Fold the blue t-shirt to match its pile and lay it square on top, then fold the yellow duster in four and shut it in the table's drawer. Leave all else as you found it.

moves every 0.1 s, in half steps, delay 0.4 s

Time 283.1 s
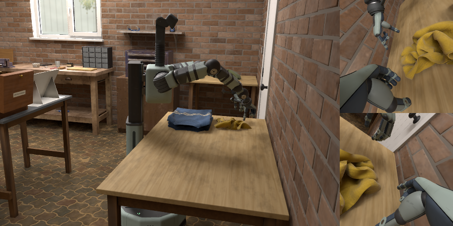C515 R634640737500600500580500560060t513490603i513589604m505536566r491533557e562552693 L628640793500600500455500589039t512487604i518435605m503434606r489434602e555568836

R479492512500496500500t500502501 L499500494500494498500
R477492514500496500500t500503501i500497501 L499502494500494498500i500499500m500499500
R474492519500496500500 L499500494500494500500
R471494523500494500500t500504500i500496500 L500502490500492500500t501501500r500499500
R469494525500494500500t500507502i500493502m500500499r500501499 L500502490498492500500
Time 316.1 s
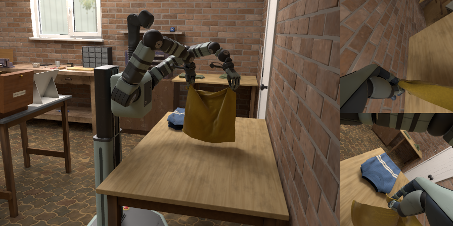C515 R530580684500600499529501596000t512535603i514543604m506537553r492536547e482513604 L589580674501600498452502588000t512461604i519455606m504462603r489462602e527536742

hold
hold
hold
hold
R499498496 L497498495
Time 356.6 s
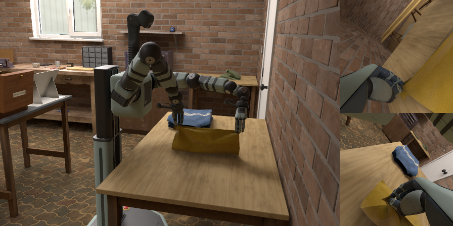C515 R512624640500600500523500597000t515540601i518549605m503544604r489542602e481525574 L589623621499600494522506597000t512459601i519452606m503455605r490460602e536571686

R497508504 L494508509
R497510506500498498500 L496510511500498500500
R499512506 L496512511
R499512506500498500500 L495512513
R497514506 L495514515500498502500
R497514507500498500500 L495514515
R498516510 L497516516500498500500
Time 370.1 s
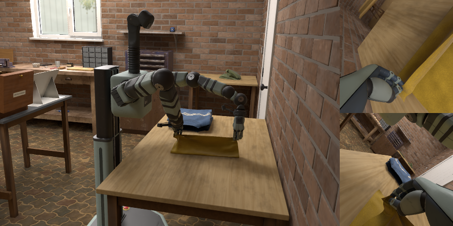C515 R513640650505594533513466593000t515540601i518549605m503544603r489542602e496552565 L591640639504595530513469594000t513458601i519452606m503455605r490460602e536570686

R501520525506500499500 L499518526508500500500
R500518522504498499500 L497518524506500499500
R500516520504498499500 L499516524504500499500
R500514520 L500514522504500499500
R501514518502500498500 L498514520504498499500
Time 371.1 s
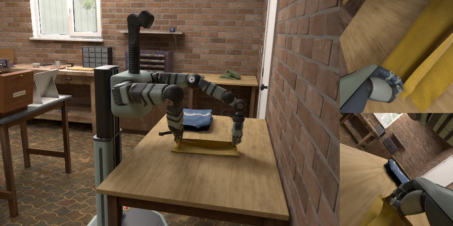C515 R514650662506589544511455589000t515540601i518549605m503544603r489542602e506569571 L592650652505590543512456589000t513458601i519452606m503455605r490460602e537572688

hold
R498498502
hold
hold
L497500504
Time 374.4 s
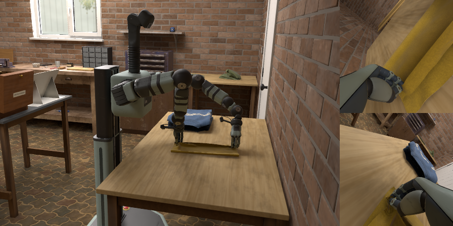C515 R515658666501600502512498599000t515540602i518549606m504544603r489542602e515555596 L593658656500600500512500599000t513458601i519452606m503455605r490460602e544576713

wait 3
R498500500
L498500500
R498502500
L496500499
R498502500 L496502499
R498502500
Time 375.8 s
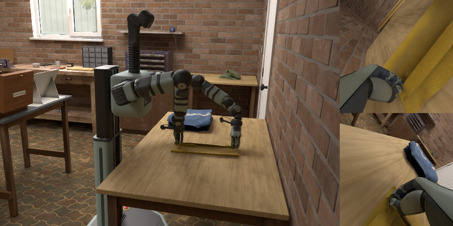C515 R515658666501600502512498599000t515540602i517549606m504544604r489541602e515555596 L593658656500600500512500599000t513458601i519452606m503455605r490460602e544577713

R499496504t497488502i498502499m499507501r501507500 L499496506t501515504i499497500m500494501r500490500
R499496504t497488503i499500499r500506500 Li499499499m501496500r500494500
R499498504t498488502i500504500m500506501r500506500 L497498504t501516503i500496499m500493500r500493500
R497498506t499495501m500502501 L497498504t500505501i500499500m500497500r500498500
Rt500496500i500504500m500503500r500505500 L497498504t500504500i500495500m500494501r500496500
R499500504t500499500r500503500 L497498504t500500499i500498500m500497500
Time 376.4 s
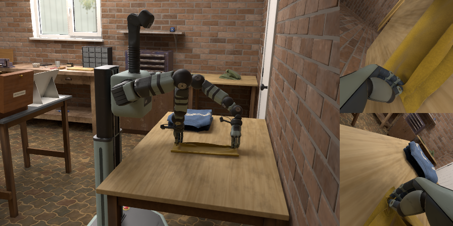C515 R515658666501600502512498599001t514535603i518549605m503548605r489547602e515555597 L593658657500600501512500599000t512463602i518450606m503452605r490453602e544576714

R499500504t500497500i500504500m500504500r500504500 L497498504t500503500i500496500m500496500r500495500
R499498504t500498500i500502500m500502500r500502500 L497498506t500501500i500498500m500499500r500498500
R497498504t500496500i500504500m500504500r500503500 L497498506t499504500i500496500m500497500r500496500
R497500504t501498500i500502500m500502500
R497500504t501496500i500504500m500504500r500504500 L497498504t500504500i500496500m500496500r500496500
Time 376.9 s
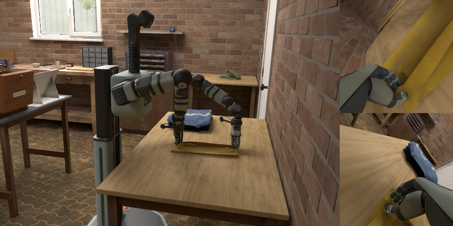C515 R515658667501600502512498599017t512524605i518554605m503554605r489555602e516555598 L593658657500600500512500599017t513476605i518446605m503445605r489446602e544576714

R499498504t500498500i500502500m500502500r500502500 L499498504t500502500i500498500m500498500r500498500
R499498504t500496500i500504500m500504500r500504500 L499498504t500504500i500497500m500497500r500497500
R499500504 L497498504t500503500
Lr500498500
hold
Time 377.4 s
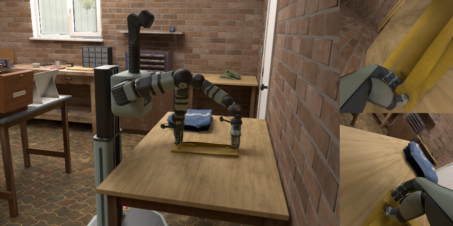C515 R515658668501600502512498599025t513521605i518558605m503559605r489559602e516555599 L593658659500600500512500599026t512480605i518441605m503441605r489441602e544576715

hold
R498498500504500501500 L496498499504500499500
R498496500510500500500 L498496502511500498500
R498496500513500498500 L498496502515500499500
R498496502515500499500 L496496499515500497500
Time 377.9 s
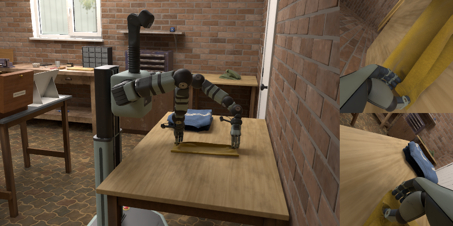C515 R515658669501600502512498599033t513517605i518562605m503562605r489563602e516555600 L593658659500600500512500599032t512483605i518438605m503438605r489438602e544576716

R497498504515500499500 L498496502515500497500
R499498504513500498500 L497496506515500499500
R498498508508500500500 L498496508511500498500
R498498512506500499500 L498498510506500499500
R499500516504500499500 L499498514
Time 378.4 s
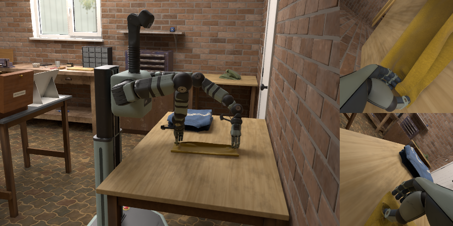C515 R515657670501599512512488598033t513517605i518562605m503562605r489563602e516558595 L593657660502599511512489599032t512483605i518438605m503438605r489437602e543573712

R499500518 L501498516502500498500
R498498520502500500500 L501498518502500498500
R498498522504500499500 L498500520
R500498522 L500498520502500500500
R500500520 L501498518
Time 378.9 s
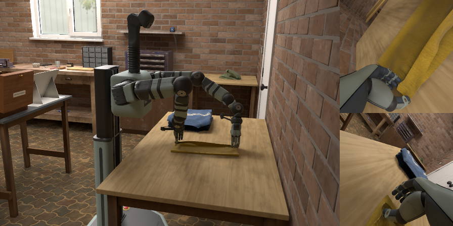C515 R515657673502598519512481597033t513517605i518562605m503562605r489563602e516562592 L594657663502598518512482598032t512483605i518438605m503438605r489437602e543571709

R499500516 L499498516
R497498514 L497498514
R496496511 L498496512
R497496507 L497494507
R499492506 L497490506500498500500
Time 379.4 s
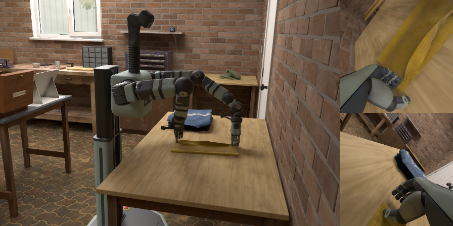C515 R516657679502598520512480597033t512517605i518562605m503562605r489563602e517564596 L595657668502598520512480597032t512483605i518438605m503438605r489437602e543570712

R499488504498502500500 L495486505498496500500
R497484504496502501500 L495484505496496499500
R497482504496502501500 L495482505496496499500
R497482504496502499500 L495480505496496501500
R498482502496502499500 L495480503496496501500
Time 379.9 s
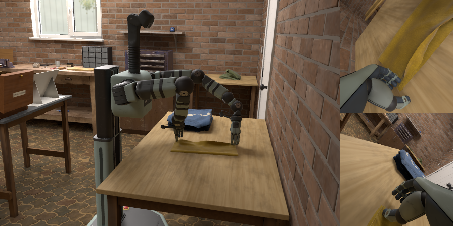C515 R516656681502598520512480597033t513517605i518562605m503562605r489563602e518563599 L595656670502598519511480597032t512483605i518438605m503438605r489437602e543569714

R498482502496502501500 L496482501496496499500
R498484502496502501500 L496484501498496500500
R498486502 L495486503498498502500
R498488500498500500500 L496488501498498502500
L496492499498498500500
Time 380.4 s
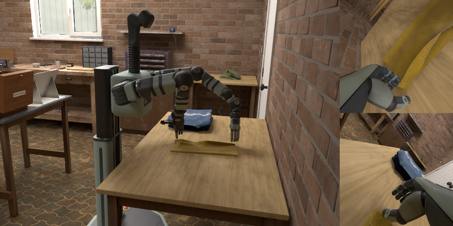C515 R515651682502599516515484598033t513517605i518562605m503562605r489563602e517558601 L594651671501599516508484598032t512483605i518438605m503438605r489437602e543565719

R498496500
hold
hold
hold
hold
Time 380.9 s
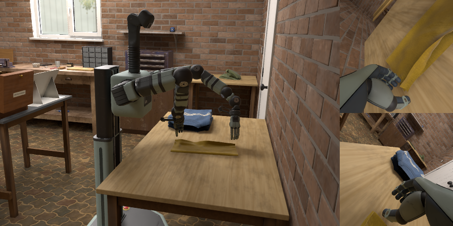C515 R515649682502599514515486598033t513517605i518562605m503562605r489563602e516553603 L594649672501599514505486599032t512483605i518438605m503438605r489437602e542563721

hold
R498500498
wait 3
R501494494498506500500 L497494504498500500500
R506488491498512500500t500499500i500501500r500501500 L497490506
R509486487498516500500 L497486507498500500500
R509486485498518500500m500501500 L497484507496500501500
R513484484498520502500t500499500 L498482510496500501500
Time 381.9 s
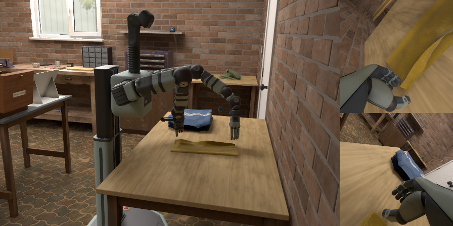C515 R516649682502599514515486598033t513517605i518562605m503562605r489563602e516553602 L594649672501599514505486599032t512483605i518438605m503438605r489437602e542563721

R516484483498522502500t500498500i500501500m500502500r500501500 L498482512496500499500
R516484481498524500500 L497482514496500499500
R516486481498524500500i500501500 L497482514494500501500
R518486479498526502500i500501500r500501500e489482494 L497480514494500501500
R520486479498528502500t500499500i500501500m500501500r500502500e490482498 L497478514494500501500
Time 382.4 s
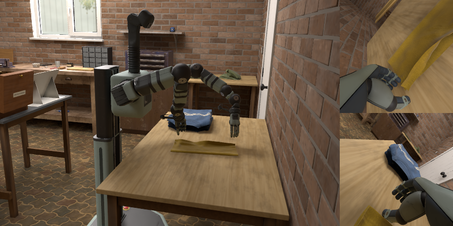C515 R519645679503599512530488595035t512516605i518563605m503563605r489564602e514549601 L594645674500599510505490599032t512483605i518438605m503438605r489437602e542561724

R520486479496530501500i500501500e491480504 L495480513494500501500
R523488478496532501500t500499500i500501500e492480511 L495480513494500499500
R525492478498532502500t500498500i500502500m500501500e491482515 L497480516494500499500
R525494478498532502500r500501500 L497480516494500501500
R525496478498532502500m500502500 L497484516496500501500
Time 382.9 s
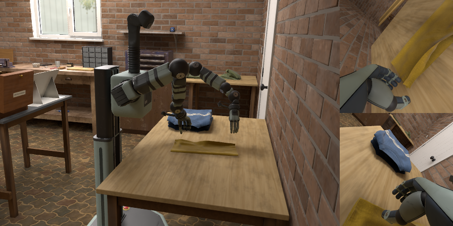C515 R524641673505600509552490585038t512514605i518565605m503565605r489565602e511543600 L594641678500600505505495600032t512483605i518438605m503438605r489437602e541559730

R524498480498532502500r500501500 L497484514496500501500
R524502480498534502500t500499500i500501500r500502500 L495484513494500501500
R526502481498534502500t500498500 L495484513494502499500
R526504481500532502500i500502500m501501500 L495484515494502499500
R524506480500532502500 L495486513496502501500
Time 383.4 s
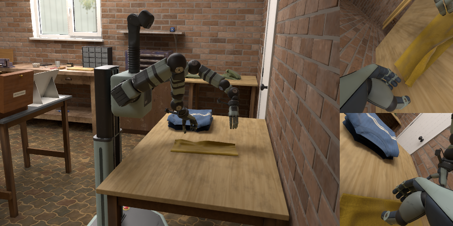C515 R531639667505600504575493566041t512512605i518567605m503566605r489567602e509538604 L593636682500600500505500600032t512483605i518438605m503438605r489437602e539557736

R524508480500532502500m500501500r500501500 L496486511496504501500
R524510482498532502500t501499500i500501500m500501500 L497486514496504501500
R524512482498530502500m500501500 L495488513496504501500
R523512484500530502500t500498500i500501500m500501500r501501500 L496488511496504499500
R521512486500528502500t500499500m500501500 L496488509496502499500
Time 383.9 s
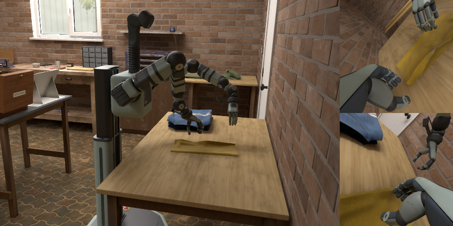C515 R539641662504600502592496540045t512511605i518568605m504568605r489568602e508536612 L593632686499600494507506600032t512483605i518438605m503438605r489437602e537556740

R521512486500526502500t500499500m500501500r500501500 L494490509496502499500
R519514485500524502500 L494492509496504501500
R517514487500522500500t500499500i500501500m500501500r500501500 L494492509496504501500
R516514489500520500500 L497494507
R514512490500518500500 L497494506498502500500
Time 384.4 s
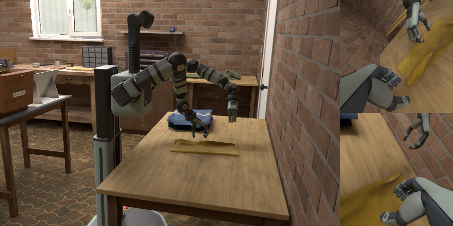C515 R546644658502600500599498512047t513509605i518569605m503569605r490570602e510539619 L593629689499600490510510599032t512483605i518438605m503438605r489437602e536556743

R512510492500516500500 L495494505498504500500
R509510494500514500500 L495496503
hold
R500500498500502500500 L498498500
R498498498
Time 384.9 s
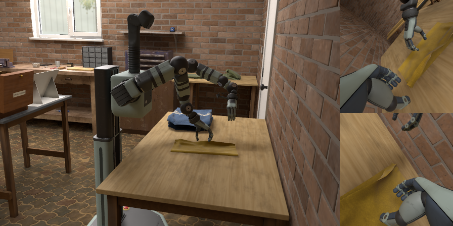C515 R551648655500600500600500492049t513508605i518570605m503570605r490571602e512543623 L592628691498599487513513598032t512483605i518438605m503438605r489437602e536556745

hold
hold
hold
hold
L496498497
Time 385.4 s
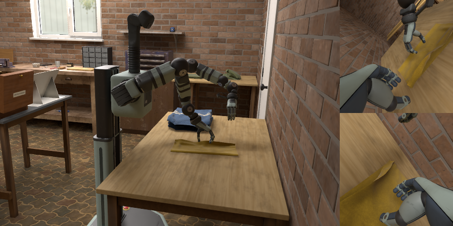C515 R553650654500600500599500486049t513508605i518570605m503570605r490571602e513545624 L592627692498599486514514598032t512483605i518438605m503438605r489437602e536556746

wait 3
R498504500e508514489
R498512500e513524484
R498518500e512524488
R498518500e512526492
R496520501
R496520501502500500500
R498518500
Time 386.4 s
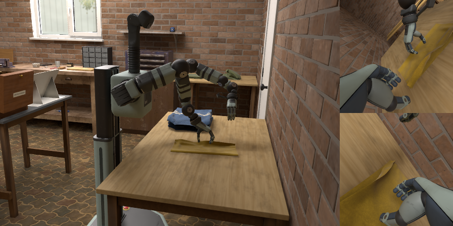C515 R553651654500600499599500486049t513508605i518570605m503570605r490571602e514547623 L592627692498599486514514598032t512483605i518438605m503438605r489437602e536556746

R498514500
hold
hold
hold
R498500500
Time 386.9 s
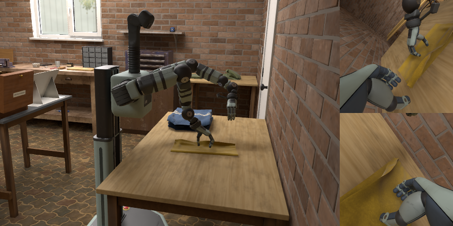C515 R553656654500600500599500486049t513508605i518570605m503570605r490571602e516553622 L592627692498599486514514598032t512483605i518438605m503438605r489437602e535556746

R498504498
R496506497
R496506499
R498506500
R498506500
hold
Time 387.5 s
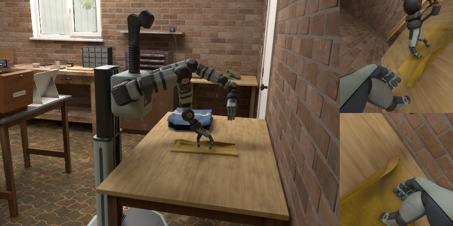C515 R553658655500600500599500486049t513508605i518570605m503570605r490571602e517554622 L592627692498599486514514598032t512483605i518438605m503438605r489437602e535556746

R496506499
Rt500501500i500499500r500498500
Rt501508500i500495500m500498500r500494500
Rt501515499i499492500m500496500
Rt501519497i499490499m500494499r500496500
Rt502525495i499486498m500492499r500496500
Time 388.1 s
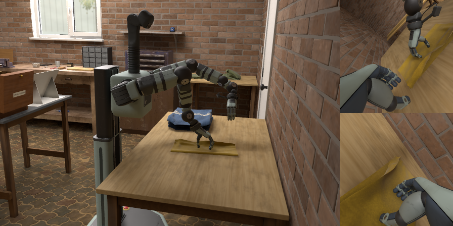C515 R553659655500600500599500486050t512508605i518570605m503570605r490571602e517555623 L592627692498599486514514598032t512483605i518438605m503438605r489437602e536556746

R496504497t501515496m500492499r500494500
Rt501506499i500494499m500496500
Rt500493502i501501501m500500501r500499500
Rt499485504i501507502m500504502r500504500
Rt499484503i501509501m500505501r500505500
